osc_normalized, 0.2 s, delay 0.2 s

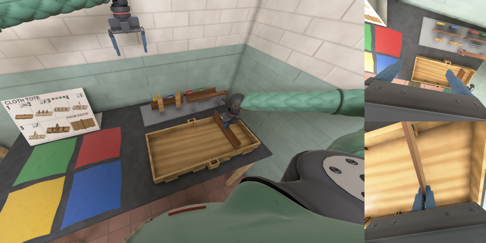R 499 -461 106, 0 1 -100, -2 -100 -1, 5. L 796 -27 508, 0 0 -100, 0 -100 0, 110. Base. Head -20 48. Camera 137 -32 713, 62 -23 -75, -34 -94 0

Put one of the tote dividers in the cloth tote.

[0.000, -0.002, -0.032, 0.000, 0.000, 0.000, 1.00, 0.000, 0.000, 0.000, 0.000, 0.000, 0.000, -1.00, 0.000, 0.000, 0.000, 0.000, 0.000]
